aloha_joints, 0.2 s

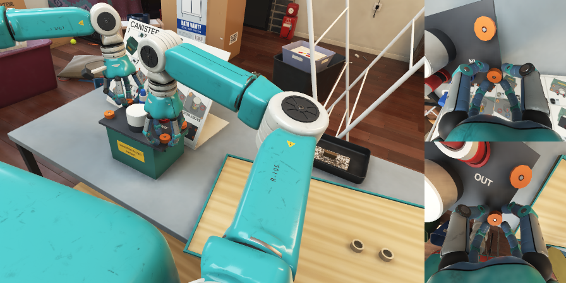R joints 98 27 -65 85 95 -98 -163, 457 -12 136, 0 1 -100, -47 -88 0, 34, tips 0 -23 123, 24 0 123, 0 24 124, -24 0 123. L joints 100 47 -80 73 -69 85 163, 558 160 139, -4 -17 -99, -45 88 -13, 34, tips 0 23 123, 24 0 123, 0 -24 124, -23 0 123. Torso joints 314. Base. Camera -12 -280 566, 74 23 -63, 35 -94 6
[1.753, 0.828, -1.404, 1.280, -1.199, 1.489, 2.840, 0.27, 0.000, 0.023, 0.123, 0.024, 0.000, 0.123, 0.000, -0.024, 0.124, -0.023, 0.000, 0.123, 1.713, 0.478, -1.143, 1.489, 1.663, -1.712, -2.844, 0.27, 0.000, -0.023, 0.123, 0.024, 0.000, 0.123, 0.000, 0.024, 0.124, -0.024, 0.000, 0.123, 0.314, 0.000, 0.000, 0.000]

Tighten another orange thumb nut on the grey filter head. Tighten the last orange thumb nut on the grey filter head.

[1.753, 0.829, -1.402, 1.280, -1.199, 1.490, 2.835, 0.27, 0.000, 0.023, 0.123, 0.024, 0.000, 0.123, 0.000, -0.024, 0.124, -0.023, 0.000, 0.123, 1.714, 0.477, -1.142, 1.487, 1.664, -1.713, -2.842, 0.27, 0.000, -0.023, 0.123, 0.023, 0.000, 0.123, 0.000, 0.024, 0.124, -0.024, 0.000, 0.123, 0.314, 0.000, 0.000, 0.000]
